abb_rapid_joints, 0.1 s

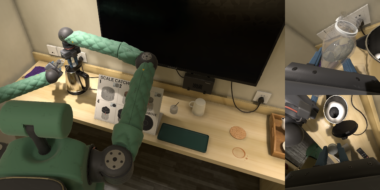R joints 102 16 -89 87 -79 95 -159, 796 104 299, 0 0 -100, 76 -65 0, 29. L joints 72 51 -77 110 8 -71 29, 925 284 184, 93 19 -31, -11 -66 -74, 54. Torso joints 553. Base. Camera -382 -350 1205, 71 1 -70, 2 -100 0
T_ROB_R: MoveAbsJ [102.4,16.1,-89.3,86.7,-78.8,94.7,-158.6], vmax, fine, tool0;
T_ROB_R: g_MoveTo 29.1;
T_ROB_L: MoveAbsJ [71.7,51.2,-77.1,110.1,8.4,-71.0,29.5], vmax, fine, tool0;
T_ROB_L: g_MoveTo 53.8;
Set_torso [552.7];
Set_base [0.0,0.0,0.0];

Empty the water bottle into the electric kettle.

T_ROB_R: g_MoveTo 0.2;
T_ROB_L: MoveAbsJ [73.4,50.3,-80.1,110.2,3.9,-74.4,25.0], vmax, fine, tool0;
T_ROB_L: g_MoveTo 49.5;
